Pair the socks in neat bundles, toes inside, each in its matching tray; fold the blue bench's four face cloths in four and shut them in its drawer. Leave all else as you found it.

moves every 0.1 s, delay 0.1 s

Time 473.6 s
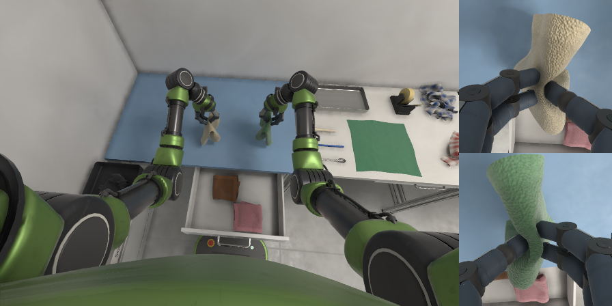C563 R543677383501600504600500490005t500487644i512509645m488508646e557635294 L474677384500600504600500490001t500515644i512496646m488496645e448639299 E506563

hold
hold
hold
hold
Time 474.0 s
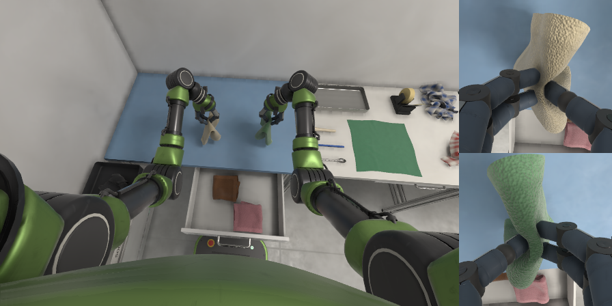C563 R543677383501600503600500490005t500487644i512509645m488508646e556634293 L474677384500600503600500490001t500515644i512496646m488496645e448638298 E506563

hold
L500499499
hold
hold
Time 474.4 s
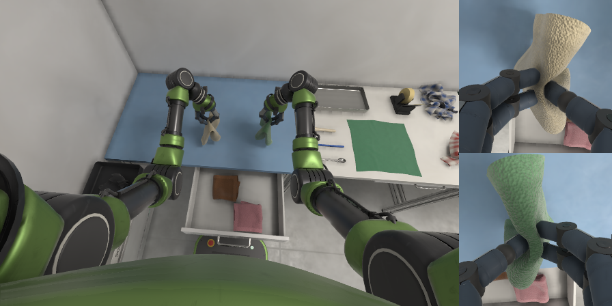C563 R543677383501600503600500490005t500487644i512509645m488508646e557635294 L474677384500600503600500490001t500515644i512496646m488496645e448638299 E506563

hold
hold
hold
hold
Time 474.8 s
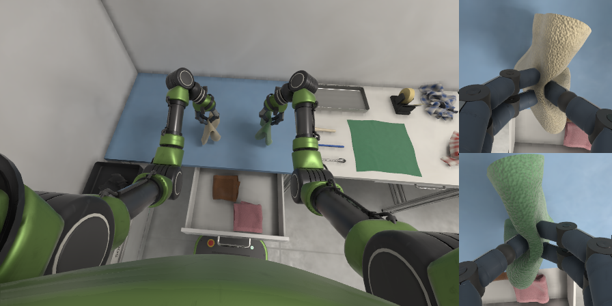C563 R543677383501600503600500490005t500487644i512509645m488508646e557634294 L474677384500600503600500490001t500515644i512496646m488496645e448638299 E506563

hold
hold
hold
hold
hold
